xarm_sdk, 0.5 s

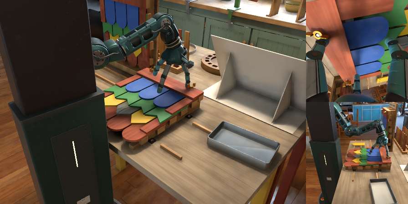R -64 -461 111, 10 15 -98, 53 83 18, 148, tips 0 -84 153, 73 42 153, -73 42 153. Base. Camera -799 214 633, 66 -54 -53, -63 -78 1
arm.set_servo_cartesian([-63.8, -460.8, 110.8, 169.7, 0.0, 147.4])
arm.set_gripper_position(850)
arm.move_thumb(0.0, -84.1, 152.6)
arm.move_index(72.8, 42.0, 152.5)
arm.move_middle(-72.8, 42.1, 152.5)
base.move(0.0, 0.0, 0.0)

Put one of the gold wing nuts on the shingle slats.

arm.set_servo_cartesian([-65.4, -464.3, 133.6, 170.1, 0.1, 146.9])
arm.set_gripper_position(772)
arm.move_thumb(0.0, -72.8, 152.4)
arm.move_index(62.8, 36.0, 152.5)
arm.move_middle(-62.8, 36.1, 152.5)
